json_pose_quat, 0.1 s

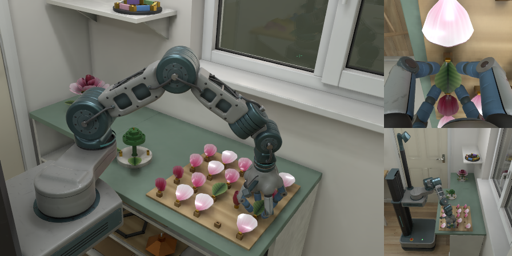R 491 -331 47, 17 0 -99, 70 71 12, 45, tips 0 -32 157, 32 0 158, 0 31 157, -31 0 157. Base. Camera -369 -664 771, 73 51 -47, 59 -81 4
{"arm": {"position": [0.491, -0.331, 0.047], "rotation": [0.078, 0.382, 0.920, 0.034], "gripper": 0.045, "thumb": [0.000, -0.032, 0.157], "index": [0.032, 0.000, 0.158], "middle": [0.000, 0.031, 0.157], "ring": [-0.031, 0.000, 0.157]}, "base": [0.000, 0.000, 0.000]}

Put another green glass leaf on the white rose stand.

{"arm": {"position": [0.491, -0.331, 0.052], "rotation": [0.087, 0.381, 0.920, 0.038], "gripper": 0.030, "thumb": [0.000, -0.027, 0.155], "index": [0.021, 0.000, 0.154], "middle": [0.000, 0.022, 0.154], "ring": [-0.023, 0.000, 0.154]}}
